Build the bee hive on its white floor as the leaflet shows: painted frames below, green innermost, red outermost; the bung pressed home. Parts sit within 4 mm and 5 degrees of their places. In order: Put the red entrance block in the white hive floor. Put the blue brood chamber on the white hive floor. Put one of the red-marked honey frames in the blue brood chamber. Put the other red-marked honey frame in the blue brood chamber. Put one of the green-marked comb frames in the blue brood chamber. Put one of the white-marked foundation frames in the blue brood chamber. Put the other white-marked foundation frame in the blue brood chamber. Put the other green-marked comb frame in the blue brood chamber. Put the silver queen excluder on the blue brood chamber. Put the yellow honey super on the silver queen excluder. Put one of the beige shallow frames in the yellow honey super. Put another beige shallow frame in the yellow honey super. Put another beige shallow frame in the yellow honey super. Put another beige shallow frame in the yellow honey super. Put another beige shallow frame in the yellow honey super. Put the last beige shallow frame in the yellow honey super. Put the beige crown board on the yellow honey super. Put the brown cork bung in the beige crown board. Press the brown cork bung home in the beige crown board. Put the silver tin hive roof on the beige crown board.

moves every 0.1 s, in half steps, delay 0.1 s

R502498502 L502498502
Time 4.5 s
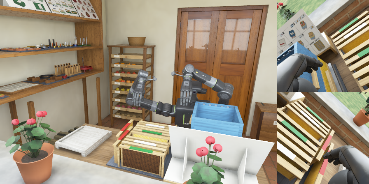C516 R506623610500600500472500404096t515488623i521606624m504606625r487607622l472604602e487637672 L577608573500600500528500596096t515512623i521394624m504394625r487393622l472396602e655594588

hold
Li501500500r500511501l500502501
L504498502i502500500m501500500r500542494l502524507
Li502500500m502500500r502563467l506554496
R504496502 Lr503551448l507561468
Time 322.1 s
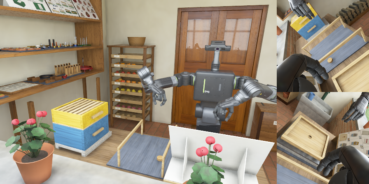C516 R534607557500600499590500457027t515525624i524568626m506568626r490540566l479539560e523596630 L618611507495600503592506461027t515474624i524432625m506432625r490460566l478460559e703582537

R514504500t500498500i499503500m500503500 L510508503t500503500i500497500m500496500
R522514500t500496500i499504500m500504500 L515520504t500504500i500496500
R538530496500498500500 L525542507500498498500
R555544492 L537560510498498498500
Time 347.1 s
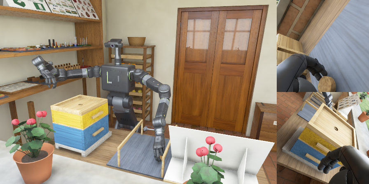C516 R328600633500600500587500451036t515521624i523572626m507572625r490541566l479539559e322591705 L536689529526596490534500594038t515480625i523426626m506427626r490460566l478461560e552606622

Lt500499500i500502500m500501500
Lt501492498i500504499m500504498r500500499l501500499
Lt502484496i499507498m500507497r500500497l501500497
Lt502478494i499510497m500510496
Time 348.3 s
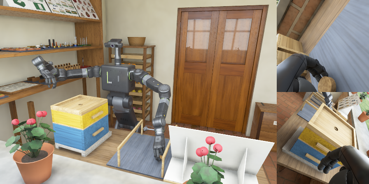C516 R328600633500600500587500451036t515521624i523572626m507572625r490541566l479539559e322591705 L536689529526596490534500594034t515478624i524429626m506430625r490459558l479460553e552606622

L492472505
L487456508
L481434510r499499499l500499499e521466508
L477416511
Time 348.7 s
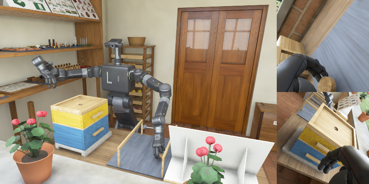C516 R328600633500600500587500451036t515521624i523572626m507572625r490541566l479539559e322591705 L535683529526596490534500594034t515478624i524429626m506430625r490459557l478459551e555602624

L475402511
L477396511
L477392511
L473392513
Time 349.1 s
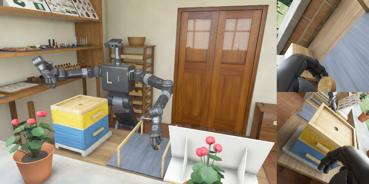C516 R328600633500600500587500451036t515521624i523572626m507572625r490541566l479539559e322591705 L530665531526596490534500594034t515478624i524429626m506430625r490458556l478458551e559595626

L458402519500502502500
L443412526500504502500
L421424535502506500500
L410432540502506500500e489484487
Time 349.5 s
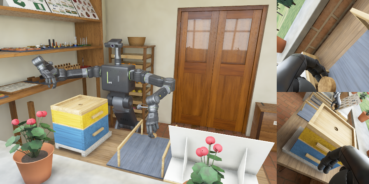C516 R328600633500600500587500451036t515521624i523572626m507572625r490541566l479539559e322591705 L521647534525596489536501593034t515478624i524429626m506430625r490458556l478458551e561591627

L400438543500508500500e482480480
L400438543500508500500e477484478
L398438545500508500500e473486475
L400438545500506500500
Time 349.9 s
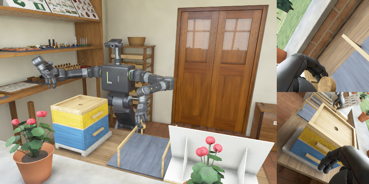C516 R328600633500600500587500451036t515521624i523572626m507572625r490541566l479539559e322591705 L503635542525596488540500591034t515478624i524429626m506430625r490458556l478458551e557588624

L400440545500506500500
L400438543500508500500
L400438543500508500500
L400438543502508500500
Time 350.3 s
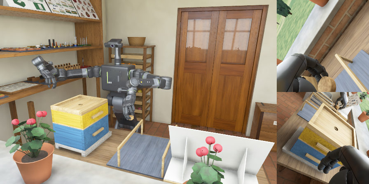C516 R328600633500600500587500451036t515521624i523572626m507572625r490541566l479539559e322591705 L483624550525596487545501589034t515478624i524429626m506430625r490458556l478458551e549586617

L398438545502508500500e436470463
L400438545500508500500t503480495r500499500
L402440545500506500500
L400442545500506500500
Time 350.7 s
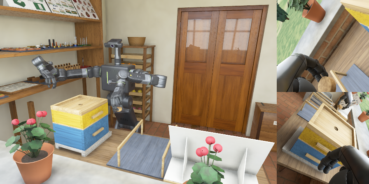C516 R328600633500600500587500451036t515521624i523572626m507572625r490541566l479539559e322591705 L464612558524596486549500587034t515478624i524429626m506430625r490458556l478458551e536580610

L400450545500508502500
L398458545500508502500
L396474546500508500500e411472482
L391484548500508500500
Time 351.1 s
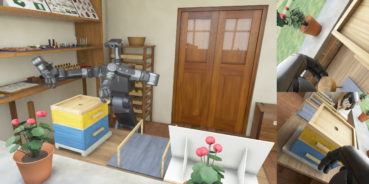C516 R327600633500600500587500451036t515521624i523572626m507572625r490541566l479539559e322591705 L444603566523596485553500585034t516478624i524429626m506430625r490457556l478458551e519575605

L389492549500508500500
L389498551500508500500
L389498551500508502500
L391498550500510502500
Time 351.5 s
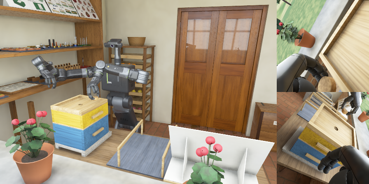C516 R327600633500600500587500451036t515521624i523572626m507572625r490541566l479539559e322591705 L422602575523596484558500582034t516478624i524429626m506430625r490457556l478458551e500573604

L398500545498508502500e407488512
L410506540498508500500
L431516532
L456526521500504500500
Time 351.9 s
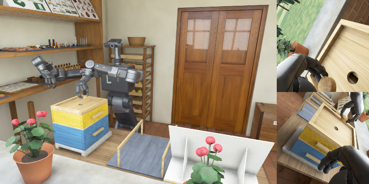C516 R327600633500600500587500451036t515521624i523572626m507572625r490541566l479539559e322591705 L402603583522596482562500579034t516478624i524429626m506430625r490457556l478458551e484571606

L479534510
L496534504
L502526502500500502500
L504518502
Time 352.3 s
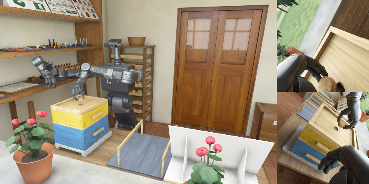C516 R327600633500600500587500451036t515521624i523572626m507572625r490541566l479539559e322591705 L397610585522596482563500578034t516478624i524429626m506430625r490457556l478458551e481575606

hold
hold
hold
hold
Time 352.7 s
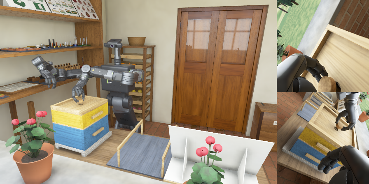C516 R327600633500600500587500451036t515521624i523572626m507572625r490541566l479539559e322591705 L397612585521596482563500578034t516478624i524429626m506430625r490457556l478458551e481576606

hold
hold
hold
L506498501
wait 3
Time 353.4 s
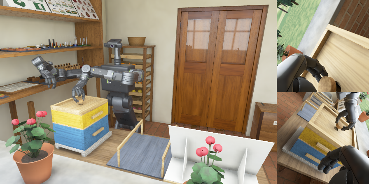C516 R327600633500600500587500451036t515521624i523572626m507572625r490541566l479539559e322591705 L398612585521596482563500578034t516478624i524429626m506430625r490457556l478458551e482576606

L504502502t501480495i498511497m500509497
L504506502
L504510502500500502500
L504510502
L506510501
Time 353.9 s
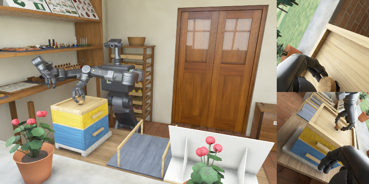C516 R327600633500600500587500451036t515521624i523572626m507572625r490541566l479539559e322591705 L398613585521596483563501578034t515478624i523429625m506430625r490457556l478458551e482577605

L506506501500500502500
L504506502
L502506502
L502506502
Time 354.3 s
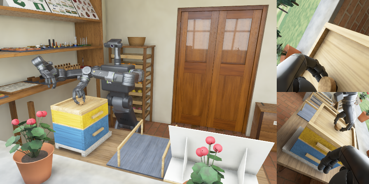C516 R327600633500600500587500451036t515521624i523572626m507572625r490541566l479539559e322591705 L398615585520596483563501578034t515478624i523429625m506430625r490457556l478458551e483578605

L504504502
hold
hold
Lt502485497i499509498m500506498
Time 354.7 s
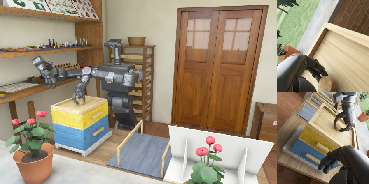C516 R327600633500600500587500451036t515521624i523572626m507572625r490541566l479539559e322591705 L398615585520596483563501578034t514478624i524428625m506430625r490457556l478458551e483578605

L504502502t501495499i500503499m500502499
Lt500501500i500499500m500499500
Lt500501500i500499500m500499500
Lt500502500i500498500m500498500
Lt500502500i500498500m500498500
Lt500506500i500495500m500493500r500501501l500501501
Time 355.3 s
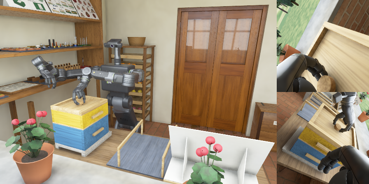C516 R327600633500600500587500451036t515521624i523572626m507572625r490541566l479539559e322591705 L398616585520596483563501578039t514481624i524426625m506427625r490457556l478458551e483578605

L504498502i500495500m500493500r500502504
Lt501504500m500495500r500501503l501502505
Lt501501500r500501507l501501504
hold
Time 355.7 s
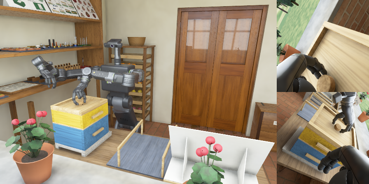C516 R327600633500600500587500451036t515521624i523572626m507572625r490541566l479539559e322591705 L398616585520596483563501578050t515486624i524421625m506421625r490459561l478461555e483579605

L502498500l500500502
L502500502r500500502
Lr500500502l500500502
L502496502
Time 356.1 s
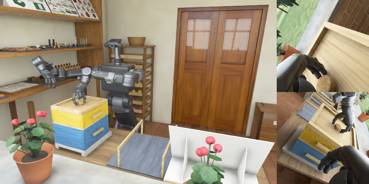C516 R327600633500600500587500451036t515521624i523572626m507572625r490541566l479539559e322591705 L398616585520596483563501578050t515486624i524421625m506421625r490460565l478461557e483579605

L504482502l501500502
L504468502
L504462502
L502470502l500500501
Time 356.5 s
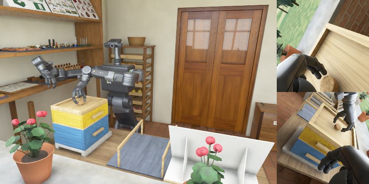C516 R327600633500600500587500451036t515521624i523572626m507572625r490541566l479539559e322591705 L398612585520596483563501578050t515486624i524421625m506421625r490460566l479461559e483577605

L502482500
hold
hold
hold
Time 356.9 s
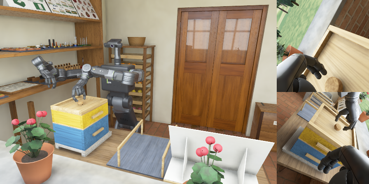C516 R327600633500600500587500451036t515521624i523572626m507572625r490541566l479539559e322591705 L398610585520596483563501578050t515486624i524421625m506421625r490460566l478461559e482576606

L504498502500500502500t500494500i500505500m500505500
L504496502502500504500t500489500i500511500m500511500
L504496502505500508500t500488500i500512500m500512500e510500497
L504496500507500509500t500490500i500512500m500512500
L506496499509500511500t500491500i500505500m500505500
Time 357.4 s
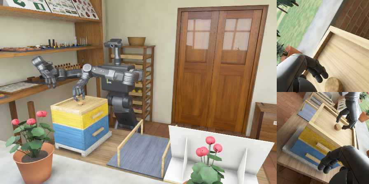C516 R327600633500600500587500451036t515521624i523572626m507572625r490541566l479539559e322590705 L398609585516598485563502578025t515474624i524433625m506434625r490460566l478461559e484576605

L506500499511500511500t500498500i500505500m500505500
L506498501509500511500t500497500i500503500m500503500
L504496502509500511500t500500499i500501500m500501500
L504496502509500511500t501493498i499503499m500503499r500500499l500500499
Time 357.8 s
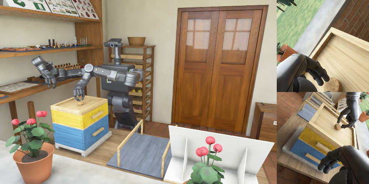C516 R327600633500600500587500451036t515521624i523572626m507572625r490541566l479539559e322590705 L398610585509599491563501578016t515469624i524438625m506438625r490460566l478461559e487578604

L504496500509500511500t500499500i500501500m500501500r500501500l501500500
L506496499509500509500t500495499i499504499m500504499r500500499l501500499
L506498499507500509500t501489497i499506498m500506498r500500497l500500498
L504502500507500509500t500501501i500499500m500499500r500500501l500500501
